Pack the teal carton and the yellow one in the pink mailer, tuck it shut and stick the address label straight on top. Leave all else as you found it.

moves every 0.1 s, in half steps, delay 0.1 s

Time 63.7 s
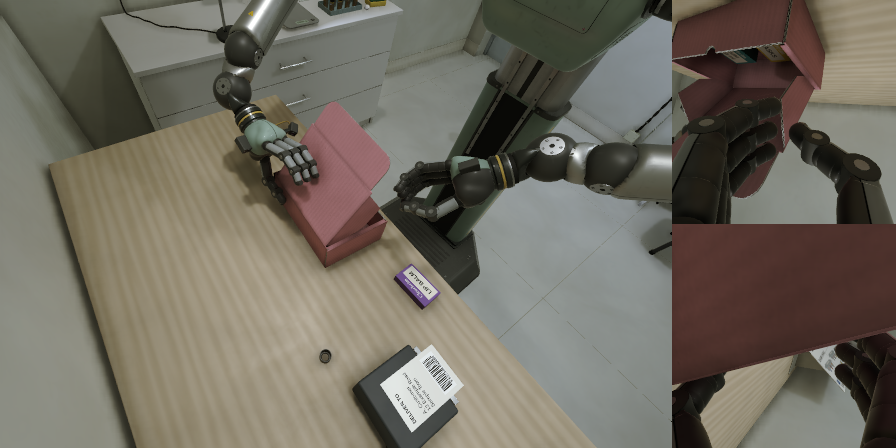C555 R490625360556542428547413486091t500445645i523553647m500553647r477554647e498553468 L546611347420559507498508400008t500513645i523489646m500488646r477488646e657535295

L495470542491528475500t500499500i500501500m500502500r500501500
L497472542491528475500t500496498i500502499m500503499r500502499
L498470540489530476500t500504502i500498501m500500501r500500501
L498468540489530476500
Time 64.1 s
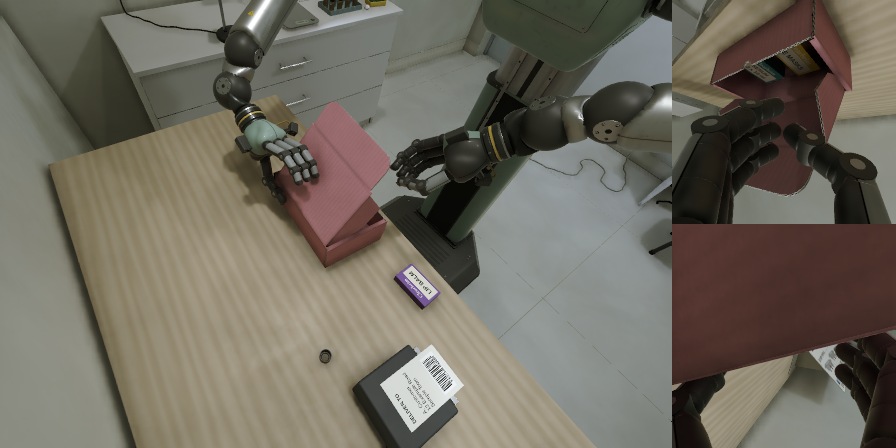C555 R491625360556542428547413486091t500445645i523553647m500553647r477554647e498553468 L545606355432572516481503402001t500509643i523491646m500490646r477490646e647525295

L497470542489528474500
L495470543489528474500i500499500
L491470542490528476500e423440537
L486470542490528476500
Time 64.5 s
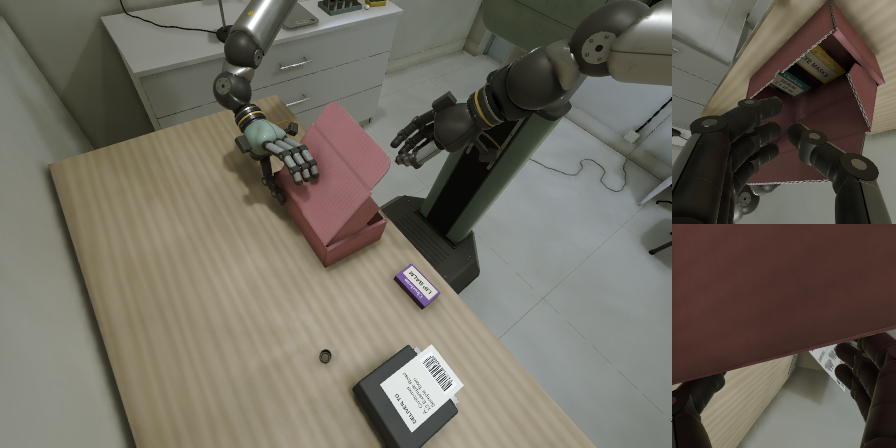C555 R490625360556542428547413486091t500445645i523553647m500553647r477554647e498553468 L545600363451584522460501408005t500512645i523490647m500489647r477489647e632512300

L485474539489528476500
L481474540489530476500
L477474538490528476500
L475476537490528476500
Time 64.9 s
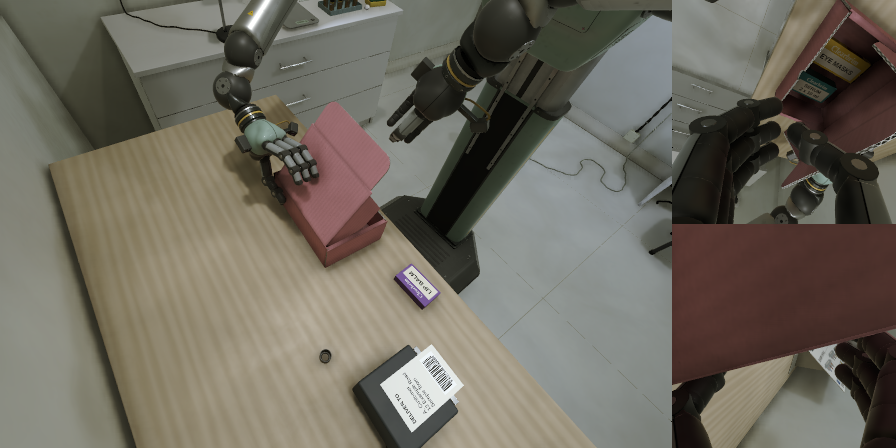C555 R490625361556542428547413486091t500445645i523553647m500553647r477554647e498553468 L542594372472593523442503419005t500512645i523490647m500490647r477489647e616501310

L474476537490528476500
L474482535490528476500
L472488529489528476500
L472498519488528477500
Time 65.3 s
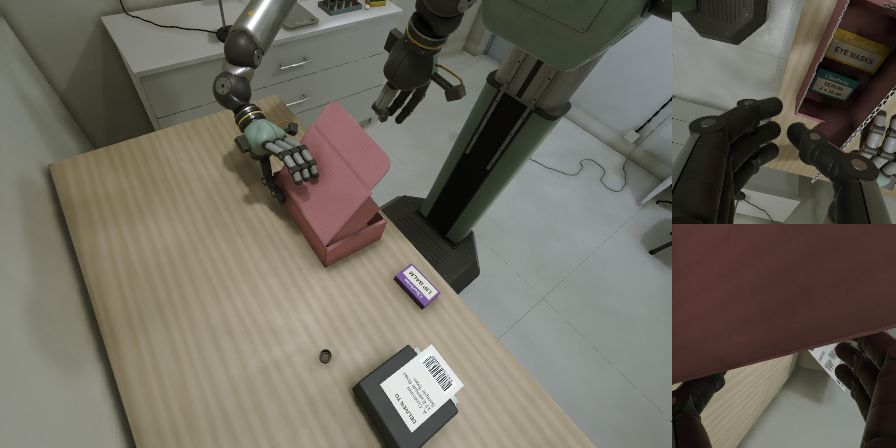C555 R490625361556542428547413486091t500445645i523553647m500553647r477554647e498553468 L536590379495598520427509433005t500512645i523489647m500490647r477489647e600494325

L476504511490526478500
L483508504494520484500
L489508500496514490500
hold
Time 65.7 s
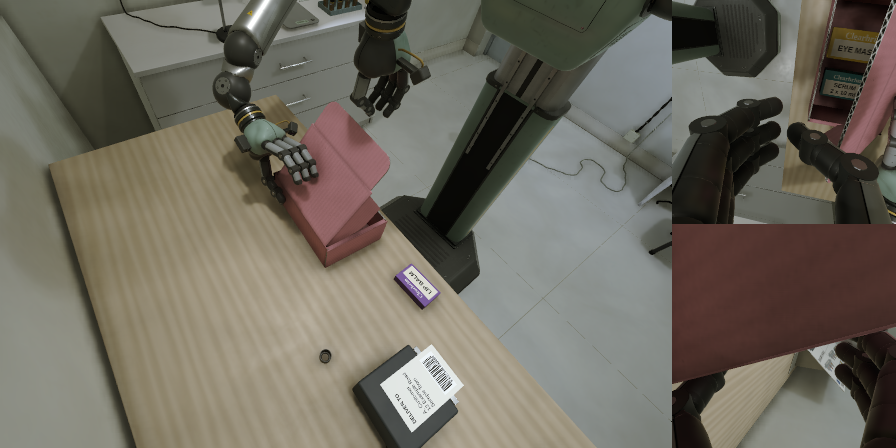C555 R490625361556542428547413486091t500445645i523553647m500553647r477554647e498553468 L530591382514598512417518447005t500512645i523489647m500490647r477489647e587492343

L503500499
hold
hold
hold
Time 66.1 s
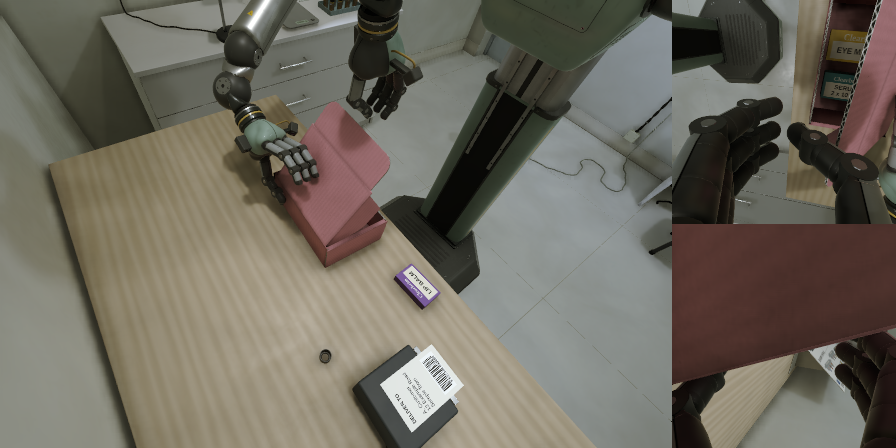C555 R490625361556542428547413486091t500445645i523553647m500553647r477554647e498553468 L530591382516598510416519449005t500512645i523489647m500490647r477489647e585492346

hold
R504498500 L502508494
R507498499 L503518488
R508498497501500498500 L505520489500498500500
L508520492
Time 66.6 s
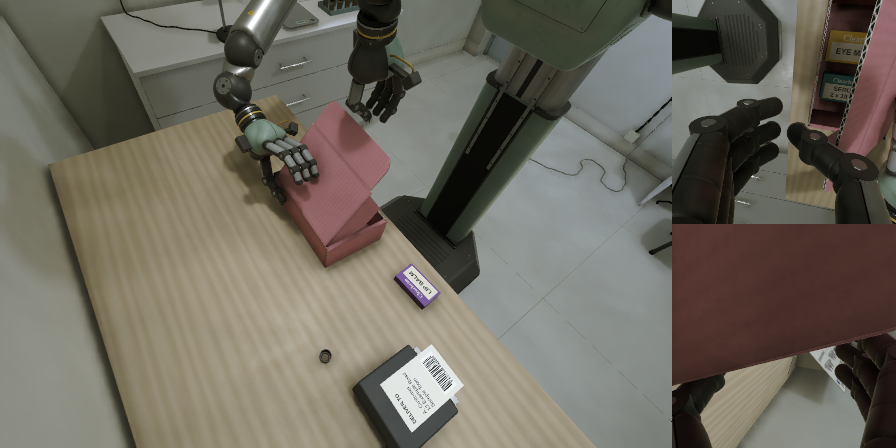C555 R491625361556542428547413486091t500445645i523553647m500553647r477554647e498553468 L530593381516598510416519449005t500512645i523489647m500490647r477489647e585493345

L511522500501500498500
L515524506
R504498500499500502500 L516528509501500498500e494514499
L517532507503500497500
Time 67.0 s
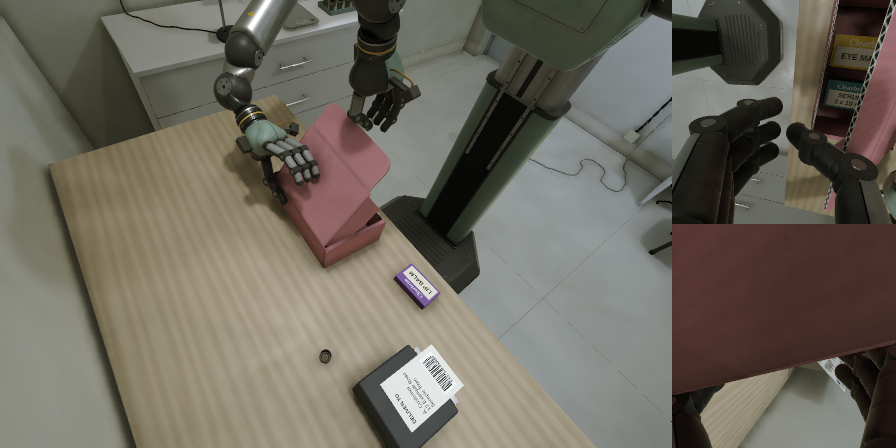C555 R491625360556542428547413486091t500444645i523553647m500553647r477554647e498554468 L531598381517598511417520448004t500511645i523489647m500490647r477489647e584496344

R504500500501498503500 L515536506t500503501
Rt500502500 L511540505t500505502
R506502501500498500500 L507540503t500507502
R507502503500500500500t500503500 L507542503t500509503
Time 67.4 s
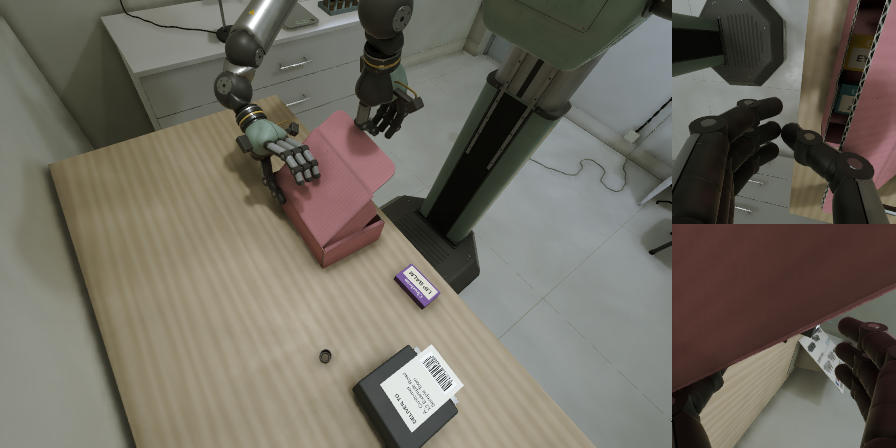C555 R491624360555543429549414487092t500443645i523553647m500553647r477554647e498553467 L535604383517598511417521449000t500506643i523489647m500490647r477489647e583499342

R509502504502500501500t500504500 L504544500500500500500t500511503
R509502504502498501500 L499542497497498501500t500512503
R509500504499498502500t500504500 L497542497497498501500t500512503
R510500502499500502500i500499500r500499500 L495538496498500504500t500510502
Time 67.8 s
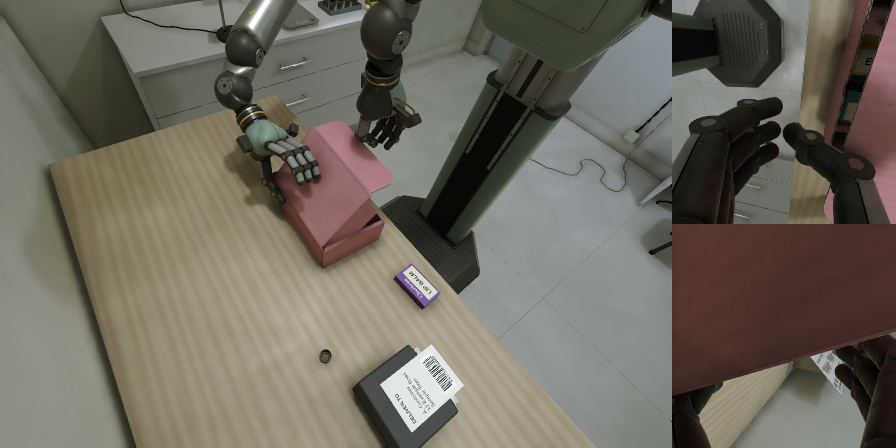C555 R491625360555543429551415488091t500444645i523554647m500553647r477554647e498553468 L536613384516598510417519448003t500510644i523489647m500489647r477489647e582504341

R510500502501500503500 L494536493498500504500t500509502
R510500502501498503500 L491532490498500504500
R510500502500498504500t500503501i500498500 L489528489498500504500t500505501
R507500503500498504500m500499500r500499500 L489522491498500504500t500503501
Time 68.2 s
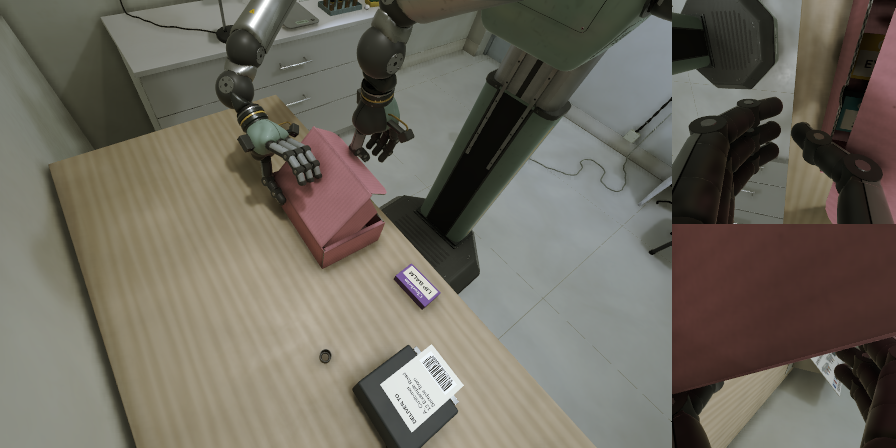C555 R491625360555544429553416489091t500445644i523554647m500553647r477553647e498552469 L535621383514599509416516448009t500516646i523489647m500489647r477489647e580509341

R507502503499496506500t500504501r500498500 L492518492t500501501
R510502502501494509500t500512500i500494500m500495500r500494500 L494518493500500500500
R512504503502494512500t500523499i500488500m500489500r500489500 L496516494502500496500t500499500
R512506503503492514500t500529497i500484500m500486500r500486500 L500514496t500499499
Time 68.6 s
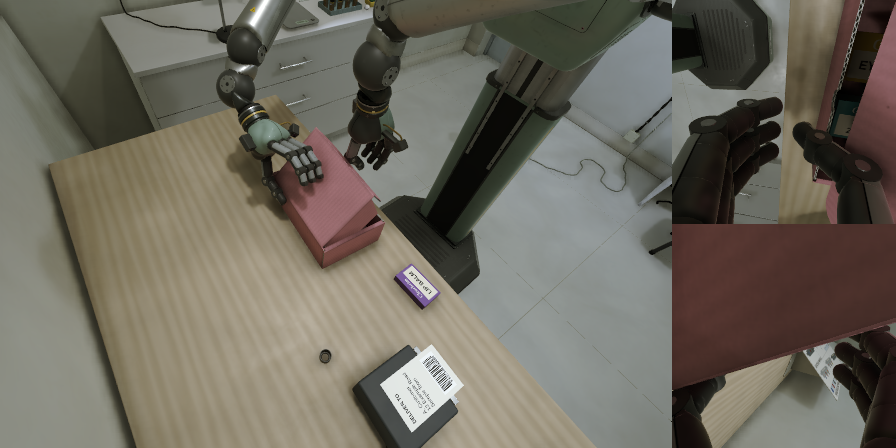C555 R492625361554546430557419490087t500447645i523555646m500551647r477551646e497551468 L533626382512599508416515448010t500517646i523489647m500489647r477489647e579513342

R512506503503492514500t500523498 L501516498t500499499
R514506502505492515500t500513498m500496499r500496500 L503518499501500498500t500499499
R514506502505492515500t500502500i500491501m500502500r500502501 L503518499t500499499
R514506504505494515500t500498500i500491500m500502500r500502500 L503518499
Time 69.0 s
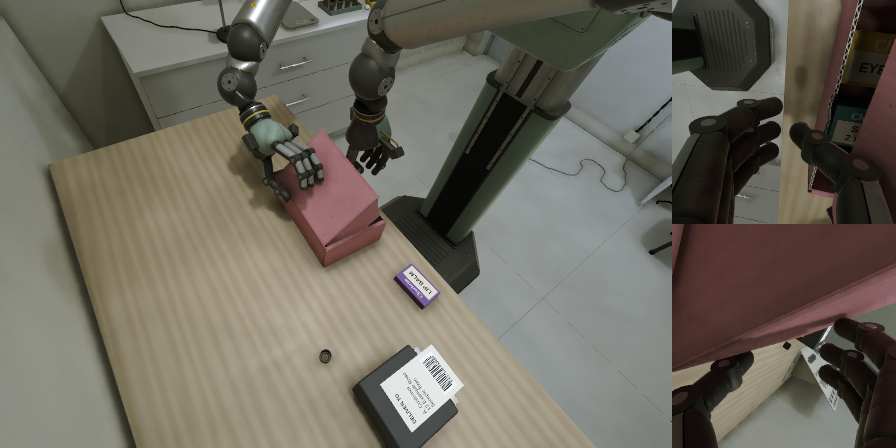C555 R493626361552554434566426492057t500464645i523549646m500539647r477538647e497546467 L533630382514599509416517448006t500513645i523489647m500489647r477489647e577516343

R512508503505494513500t500491500i500495500m500505500r500505500 L504518502
R512510503505494513500t500494500i500492500m500501500r500501500 L506518502e495510507
R510510502507494514500t500491500i500495500m500503500r500503500 L506518502t500501500
R508510501507494514500t500489500i500497500m500505500r500505500 L506516502t500500501
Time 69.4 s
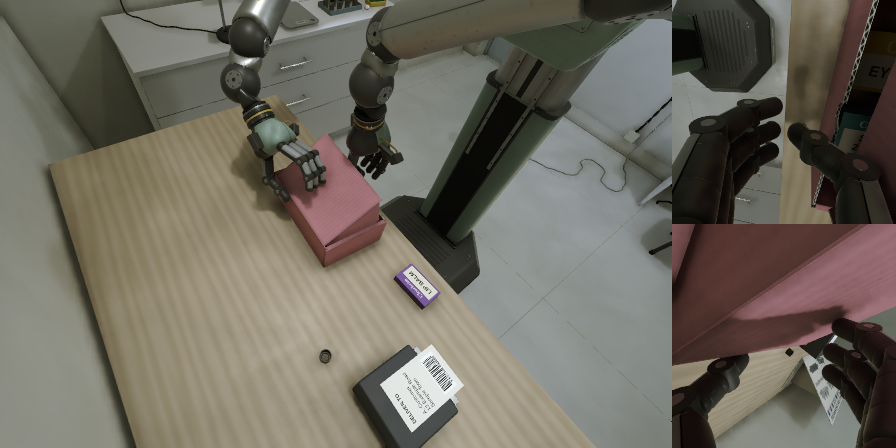C555 R494627361550560438573432493066t500458645i523548646m500542647r477542647e496543465 L534635383514599509416517448005t500512645i523489647m500489647r477489647e577519344

R508510501505496513500t500490500 L504516502
R508508501505496513500t500496500 L506514502
Ri500496501 L504506502t500501500
Rt500502500 L501500498
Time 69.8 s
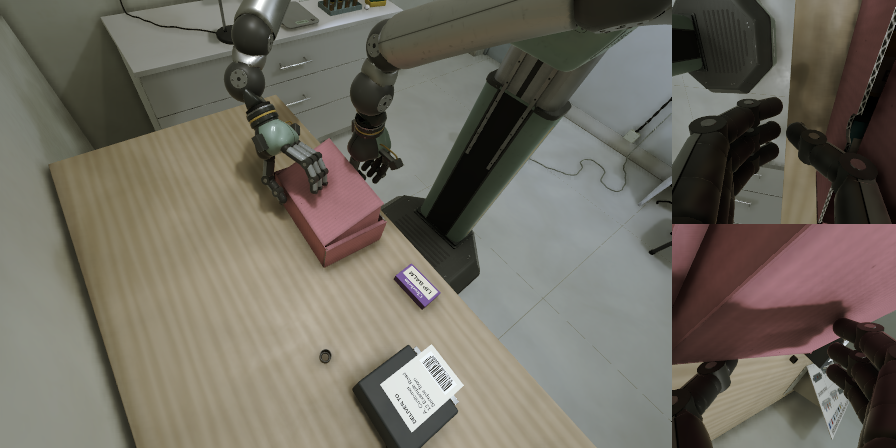C555 R494628361547566442579438493079t500449645i523549646m500546647r477546647e496540464 L535638383515599509416517448004t500511645i523489647m500489647r477489647e576521344

R504504502i500495501 Lt500502500
hold
R506504501500500504500t500502500i500496500m500499500r500499500 L501496498t500503500
R507506503503500508500t500503500i500498500 L514486508
R511508505505500513500t500508500i500495500m500496500r500496500 L529474513t500504500i500499500m500499500r500499500
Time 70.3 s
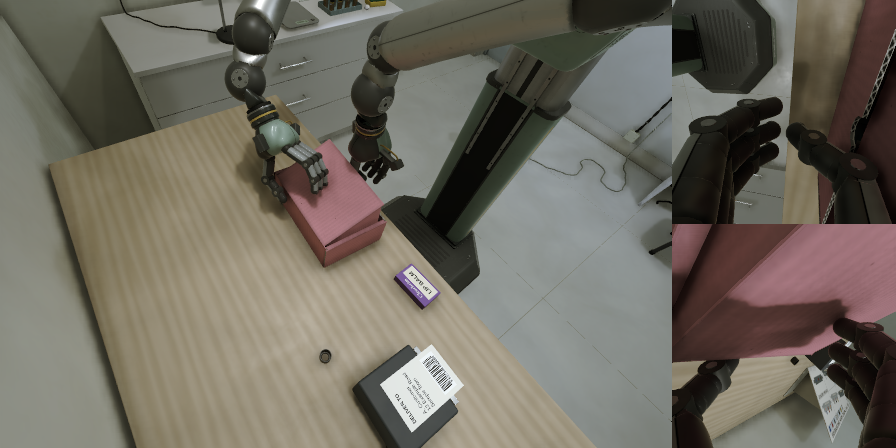C555 R494628361546567442579439493078t500451645i523549646m500547647r477547647e496540464 L536639383515599509416517448004t500511645i523489647m500489647r477489647e576521344

R513508505506500516500t500518499i500489501m500490500r500491500 L539472501498498506500t500507500i500495500m500495500r500495500
R513506505506498518500t500528496i500483500m500485499r500485499e499478491 L546476485494498508500t500508500i500492500m500492500r500492500
R511506505507498518500t500519497i500486500m500490499r500490499 L547480455491500516500t500507500i500492500m500492500r500492500
R508506501509498519500t500508499i500491500m500497500r500497500 L548486427487500521500
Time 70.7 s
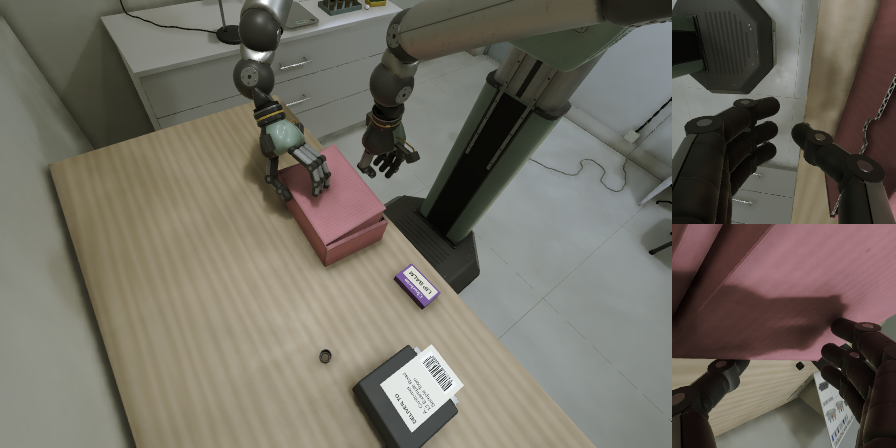C555 R496629362540573445584447491055t500465644i523545647m500538646r477538647e496536464 L543634383511599507416513447014t500517645i523486647m500486647r477486647e580516338

R504510500509498519500t500497500i500496499m500503500r500503500 L547490409484500523500
R504508500507498518500t500494502i500493500m500502501r500501501 L544492406483500525500e561490433
R504508500508500517500t500489502i500496500m500504500r500504500 L540492406485498526500e575512421
R504508500507500514500t500486501i500499500m500507500r500507500 L537494403483498525500e581520422
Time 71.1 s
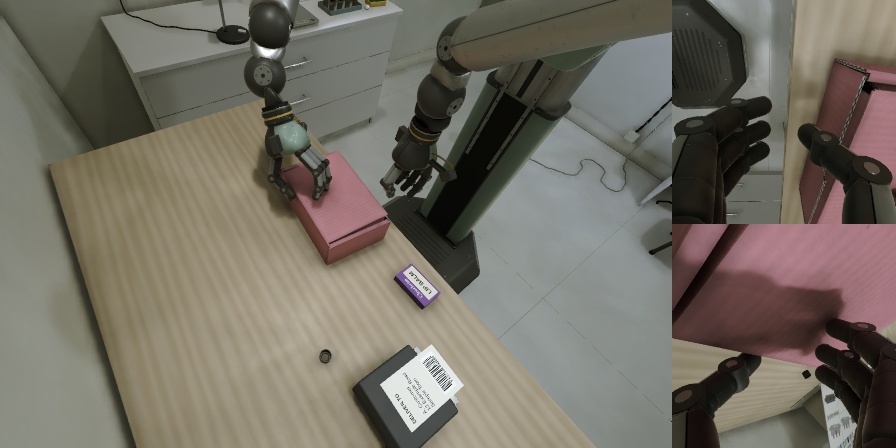C555 R496631362531580450590458489048t500470644i523543646m500535646r477535646e496532461 L552631365493600496416492447023t500521645i523481647m500481647r477480647e592510324

R503506499504500510500m500506500 L534496404483500525500e587526428
R502500501501500509500t500493500 L533496403483500525500e604546425
R498482499i500498501 L531496400482500527500e617556428
R497464497500502504500t500502500m500498500r500498500 L529498401482500527500e625556440
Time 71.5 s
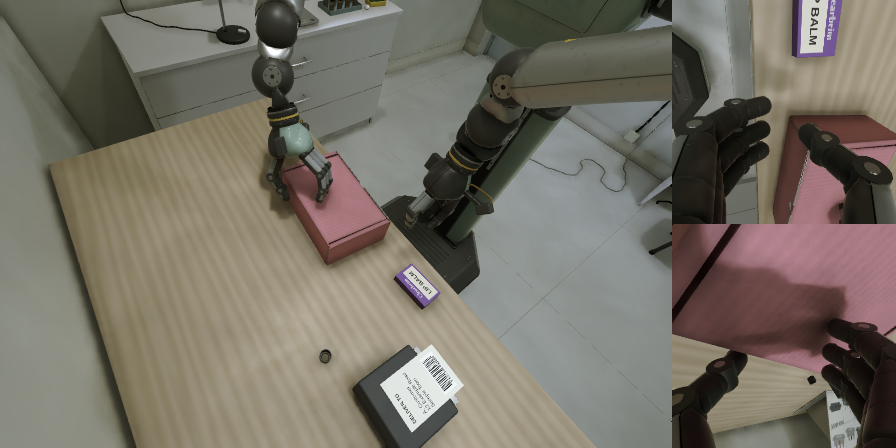C555 R496631362525584452593465488066t500458645i523544646m500541646r477542646e496530460 L559630343474595484420469449024t500522645i523480647m500480647r477480647e613517306

R494454498503504503500t500507500i500495500m500494500r500494500 L528498399482498527500e636554451
R498456506506508501500t500510500i500492500m500491500r500491500 L525498400482498527500e649556468
R501464513511514500500t500512500i500490500m500489500r500489500 L524498402482500527500e655552483
R505472519514520502500t500512500i500489500m500489500r500488500 L523498401483500525500e651550497
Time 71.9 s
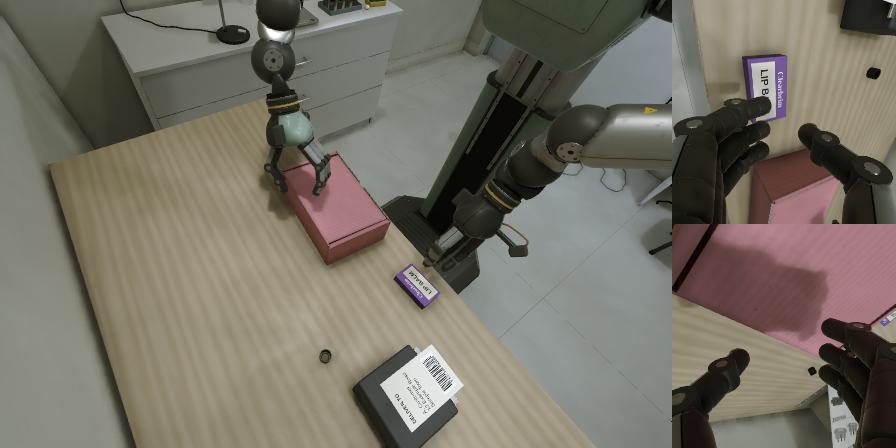C555 R495622362522586454593467483054t500463645i523537647m500535647r477536646e497523461 L564630319454584471430445455024t500522645i523480647m500480647r477480647e652531295

R505478524517526501500t500512500i500489500m500488500r500488500 L522498398482500527500e636542512
R506480527519528502500t500512500i500488500m500488500r500488500 L520496398482500527500e615538521
R505482528521528502500t500512500i500488500m500488500r500488500 L519494399482500527500
R505482528522528500500t500512500i500488500m500488500r500488500 L518494408482500527500
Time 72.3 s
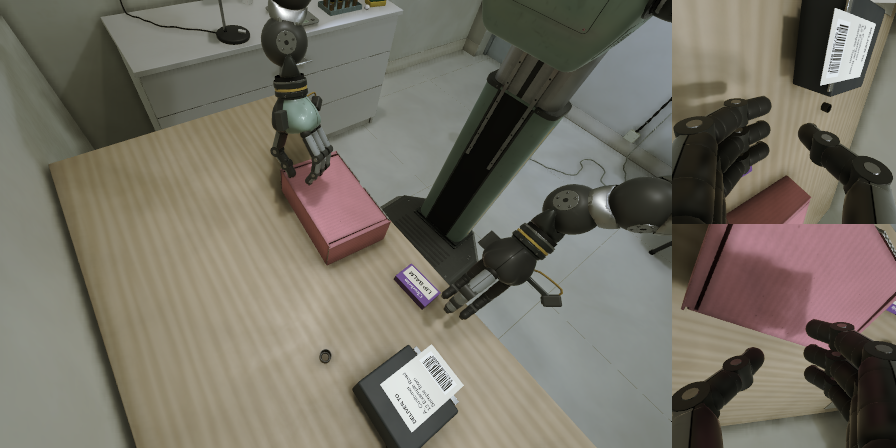C555 R496618366514591461589471464030t500475645i523525647m500523647r477523647e497519462 L568630299442572462440430461024t500522645i523480647m500480647r477480647e673538297

R506482527522528500500t500505500i500489500m500495500r500495500 L513494429486502522500
R506482527522528500500t500505500i500494500m500495500r500495500 L505494457491502516500
R505482528521528502500t500501500i500499500m500499500r500499500 L501496483
R505482528521528502500t500509497i500497498m500495498r500495498
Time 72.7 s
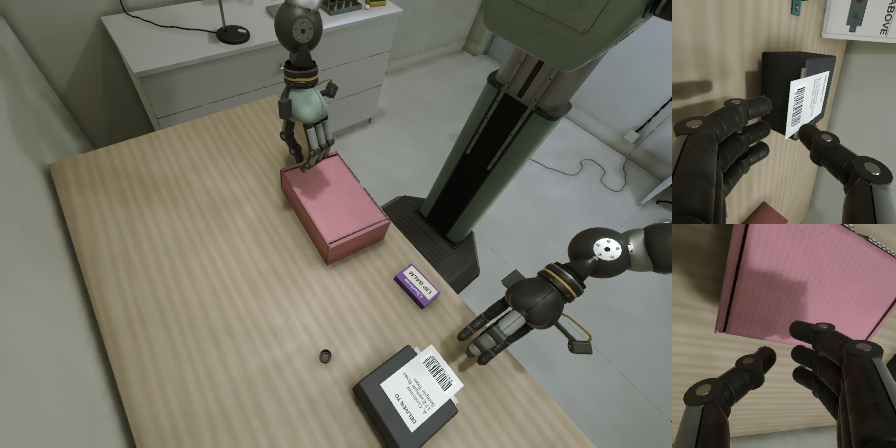C555 R497615372506596474578479441012t500484645i523513647m500514647r477514647e498514459 L571629282432558456451419468024t500522645i523480647m500480647r477480647e683540300

R505482528522528500500t500501500i500498500m500498500r500498500
R506480527522528500500t500504498i500497499m500498499r500498499 L498498504
R507482525519528502500t500510496i500494498m500495498r500495498
R505484524517526501500t500501500i500499500m500499500r500499500e512484472
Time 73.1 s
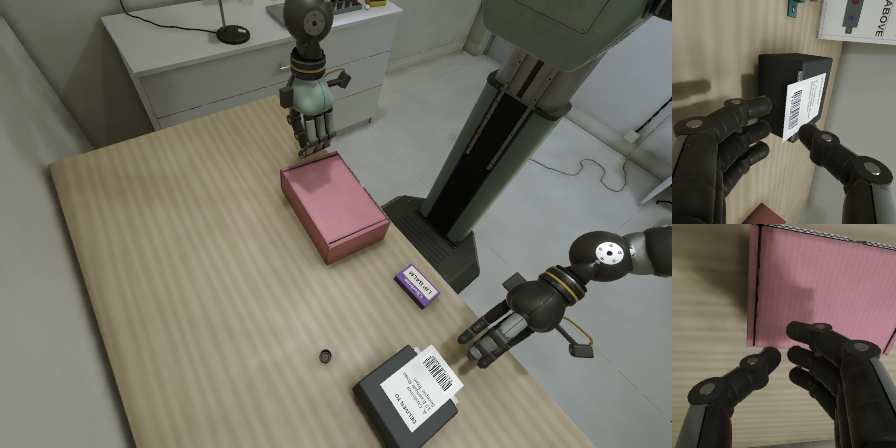C555 R498611378501599489563491423005t500488644i523511646m500511646r477511646e500510455 L570628282431557456452418469024t500522645i523480647m500480647r477480647e683541300

R504488521514520502500t500505498i500497499m500497499r500497499
R503492514510512502500t500495503i500503502m500502502r500502502
R502496510i500502501m500502501r500502501
hold
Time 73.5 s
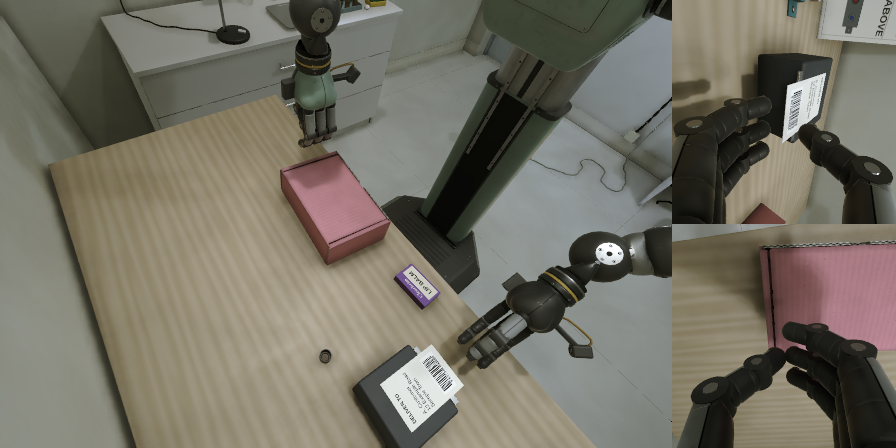C555 R499609382499600499551500414000t500492643i523508646m500509646r477508645e502507451 L570629282431557456452418469024t500522645i523480647m500480647r477480647e683541300

hold
Rt500499500
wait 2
L499498502
R500500504 L498498504
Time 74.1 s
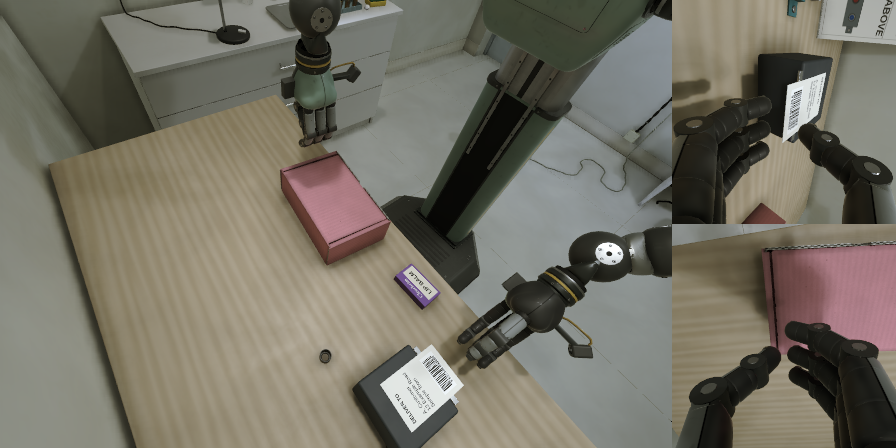C555 R499608382499600500551500414005t500488645i523510646m500511647r477510646e502507451 L570629282431557456452418469024t500522645i523480647m500480647r477480647e682541300

hold
hold
hold
L491512501t500499500m500501500r500501500
L480524500t500496499i500502499m500503499r500503499
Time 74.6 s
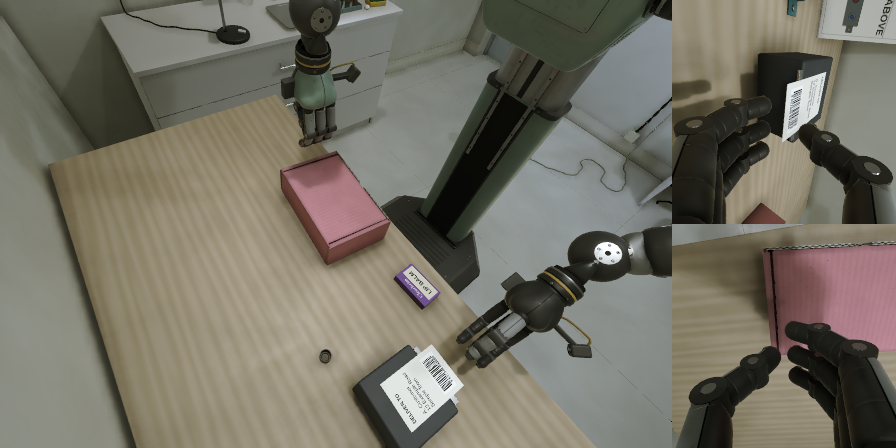C555 R499608383499600500551500414005t500488645i523510646m500511647r477510646e502507451 L570629282431557456452418469024t500522645i523480647m500480647r477480647e682541300

L475526498t500499500i500501500m500502500r500502500
L476518494t500496500i500504500m500504500r500504500
L476512490t500498500i500501500m500501500r500501500
L475504487t500494498i500503499m500504499r500503499
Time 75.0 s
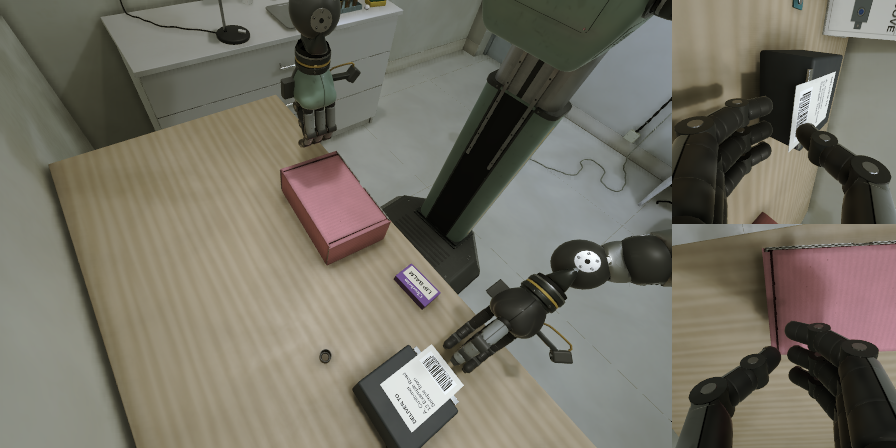C555 R499609383499600500551500414005t500488645i523510646m500511647r477510646e502507451 L565634281431557456452418469019t500520645i523482646m500483647r477483647e675543298

L476498485t500499500i500502500m500501500r500501500
L475498487t500498500i500501500m500502500r500501500
L485498494t500496499i500502500m500503499r500503500
L496498500t500502501i500499500m500501500r500499500
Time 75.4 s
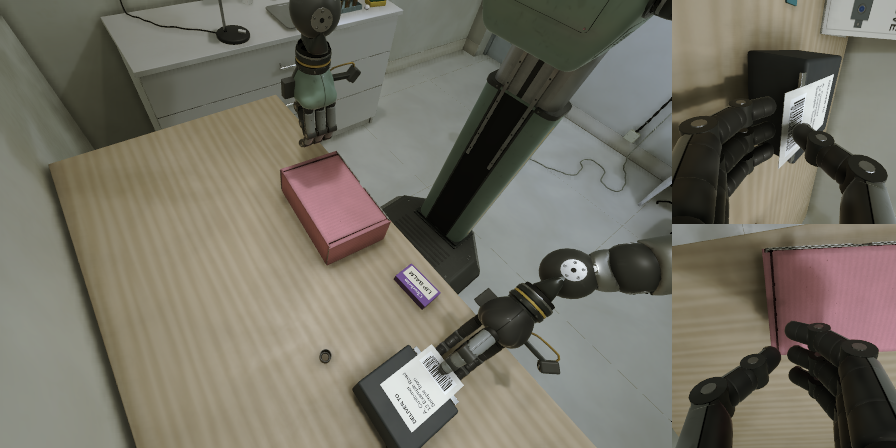C555 R499608383499600500551500414005t500488645i523510646m500511647r477510646e502507451 L560635277431557456452418469014t500517644i523484646m500485647r477485646e670544297

Lt500498500i500502500m500501500r500501500
Lt500501501i500500501
Lt500497500i500504500m500504500r500504500
Lt500497500i500504500m500504500r500504500
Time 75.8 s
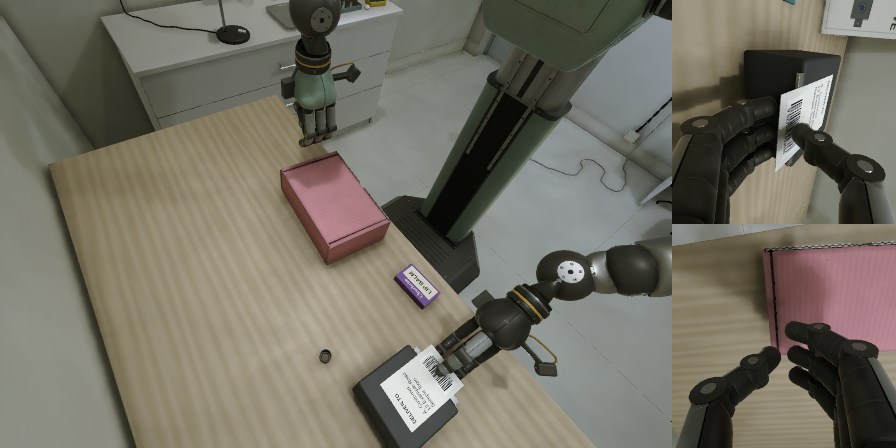C555 R499608383499600500551500414005t500488645i523510646m500511647r477510646e502507451 L559635277431557456452418469011t500515644i523485646m500487646r477486646e669544297

Lt500496500i500505500m500504500r500504500
Lt500496500i500504500m500505500r500504500
Li500505500r500504500
Lt500501500i500505500m500505500r500504500
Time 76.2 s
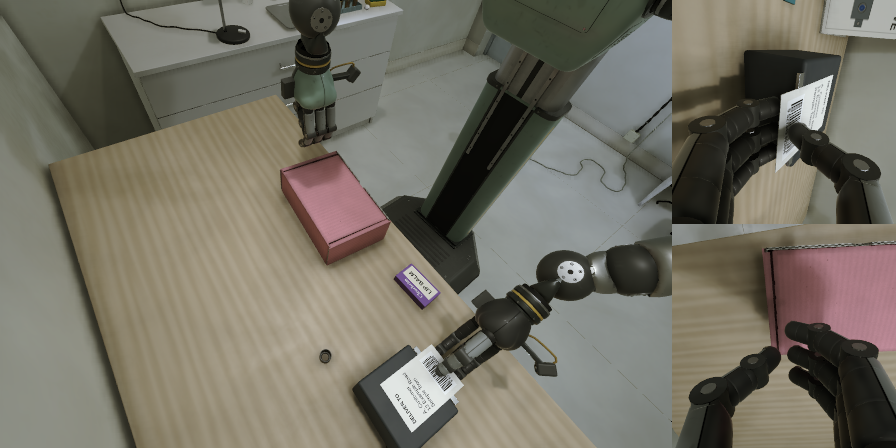C555 R499608383499600500551500414005t500488645i523510646m500511647r477510646e502507451 L559635277431557456452418469004t500512645i523490647m500491646r477490646e669544297

Lt500502500i500505500r500504500
Lt500498499i500500499m500501499r500500499
Lt500492498i500501499m500502499r500501499
Lt500488496i500502498m500503498r500502498
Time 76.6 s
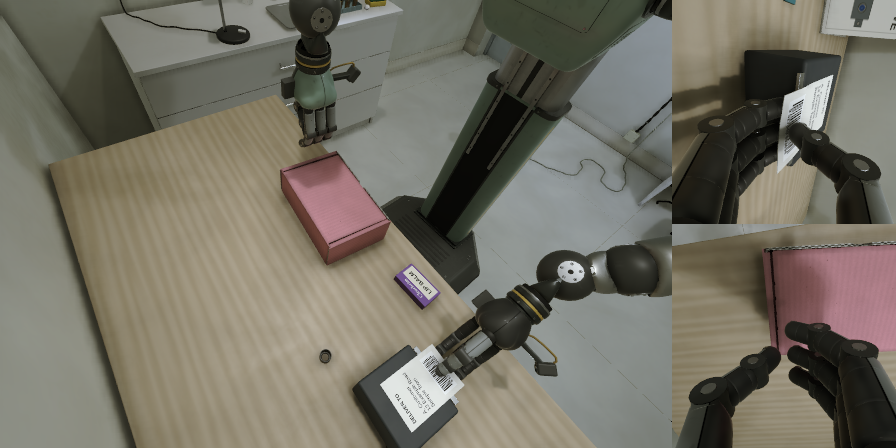C555 R499608383499600500551500414005t500488645i523510646m500511647r477510646e502507451 L559635277431557456452418469001t500513645i523495646m500494647r477494646e669544297

Lm500504498r500503499
Li500503499m500506497r500503499
Lm500507497
Lm500508497
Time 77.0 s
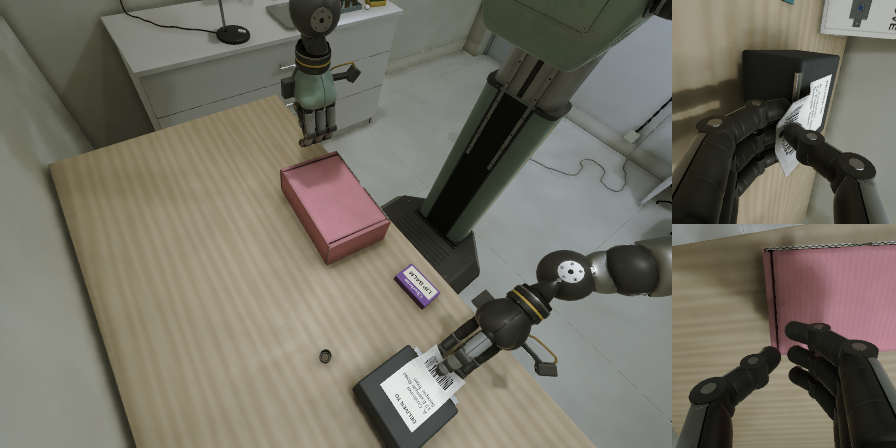C555 R499608383499600500551500414005t500488645i523510646m500511647r477510646e502507451 L559635277431557456452418469000t500509644i523497645m500493647r477496645e669544297

Lr500501500
Li500501500
L503498503
L508490508r500501500
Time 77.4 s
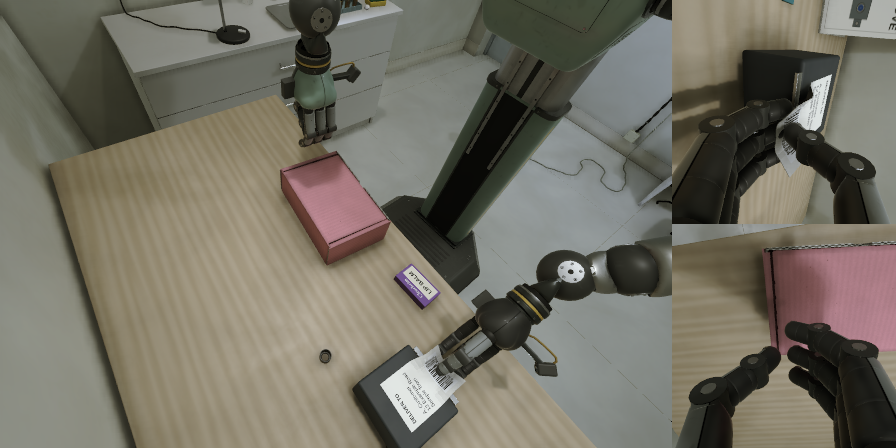C555 R499608383499600500551500414005t500488645i523510646m500511647r477510646e502507451 L559635277431557456452418469000t500509644i523497645m500493647r477497645e669544297

L514482513
L523470518i500501500
L530460521m500508496r500501500
L524448521m500509496
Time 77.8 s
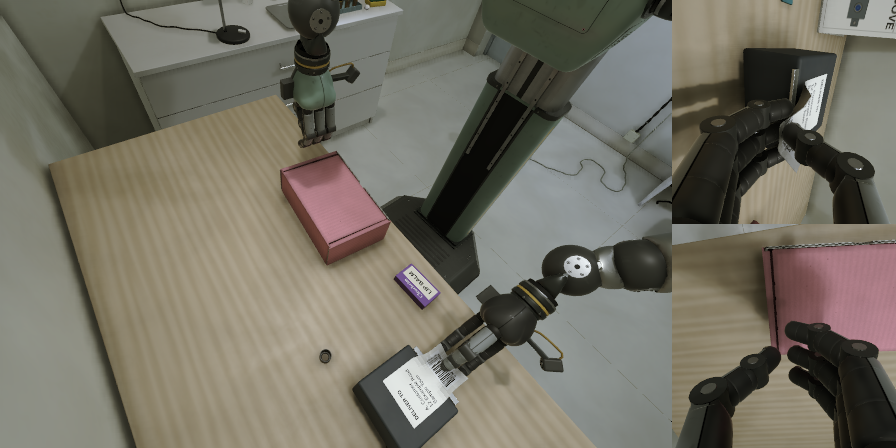C555 R499609382500600500551500414005t500488645i523510646m500511647r477510646e502507451 L561632279431558456452418469000t500507644i523498645m500494647r477498645e673543298

L518450523500504500500
L510458528500510500500
L500466535500516500500
L486476544500524500500
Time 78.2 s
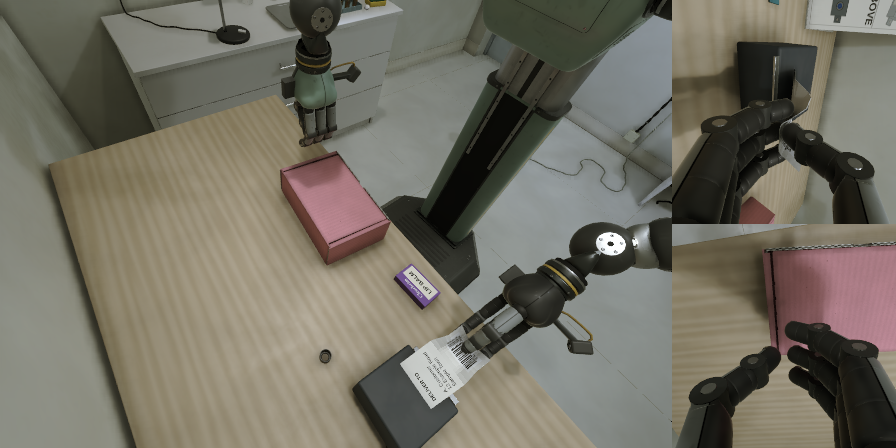C555 R499608383499600500551500414005t500488645i523510646m500511647r477510646e502507451 L566622283430557458451418470000t500507643i523499645m500494647r477498645e683539300

L475482548500530500500
L470490550500534500500
L467494553500536500500
L464494554500536500500
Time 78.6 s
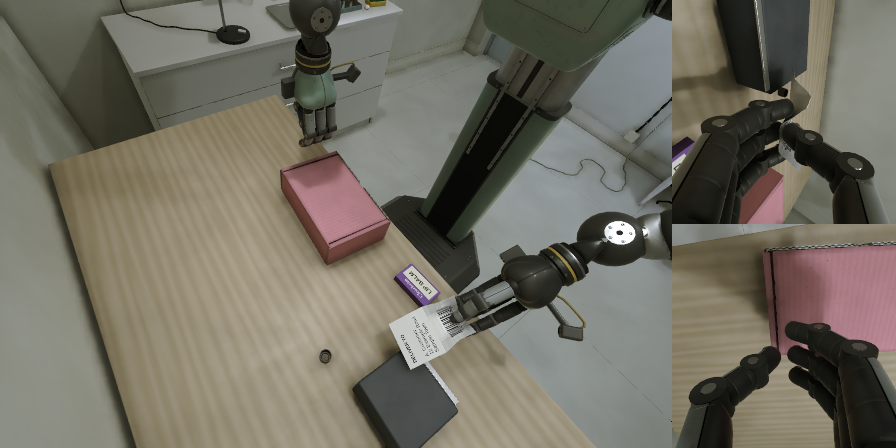C555 R499608383499600500551500414005t500488645i523510646m500511647r477510646e502507451 L561618294422557474446418481000t500507643i523499645m500494647r477498645e684538300

L463494556500536500500
L463494556500538500500e462494488
L464494554500538500500
L462494553499536502500
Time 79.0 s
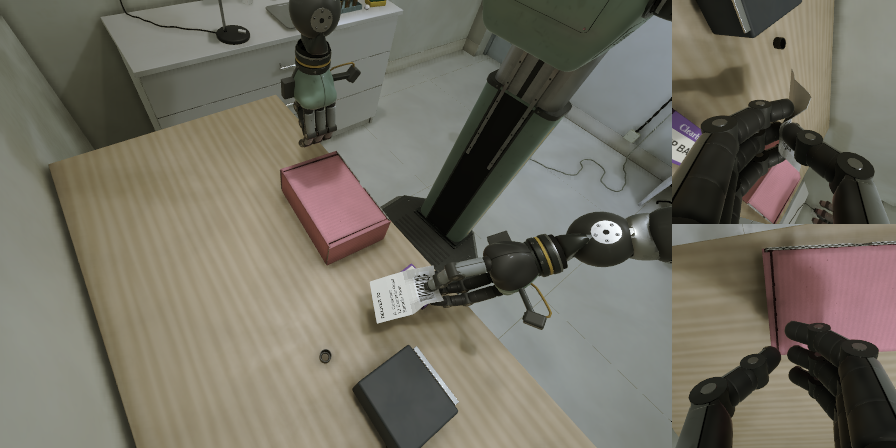C555 R499608383499600500551500414005t500488645i523510646m500511647r477510646e502507451 L553617306418557496443418497000t500507643i523499645m500494647r477498645e678538299

L462494553500536500500
L463494556498538499500
L462494553500536500500t500494498m500510495
L462494553500536500500
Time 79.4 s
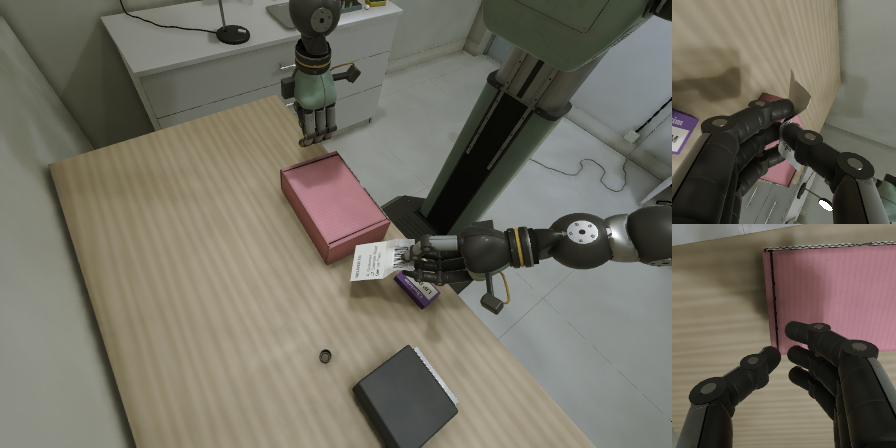C555 R499608383499600500551500414005t500488645i523510646m500511647r477510646e502507451 L544616318420557519444418513000t500507643i523499645m500494647r477498645e669537296

L462492553500536500500e433490493
L461494555500536500500
L461494555500536500500
L461494555500536500500
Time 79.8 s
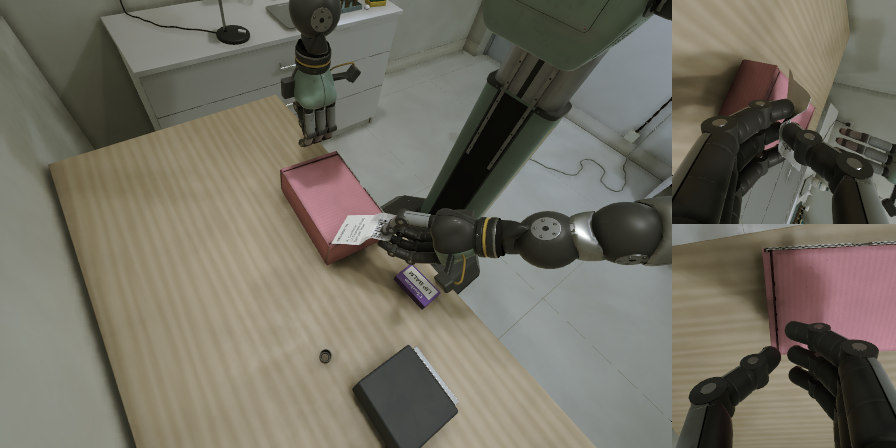C555 R499608383499600500551500414005t500488645i523510646m500511647r477510646e502507451 L536615329428557540450418528000t500507644i523499645m500493647r477498645e655536295

L461494555500536500500
L461494555498536499500
L461494555498536499500t500495498i500501500m500512495r500501500
L462494553500536500500
